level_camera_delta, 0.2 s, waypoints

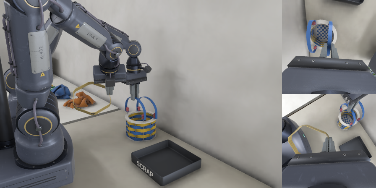R -123 284 922, -10 83 54, 98 0 19, 0. L -34 373 1114, 0 100 0, -78 0 -63, 11. Base. Camera 576, 0 31 95, 100 1 0

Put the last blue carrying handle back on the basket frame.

R500500500500500500499 L500501501500501500496 B500500500
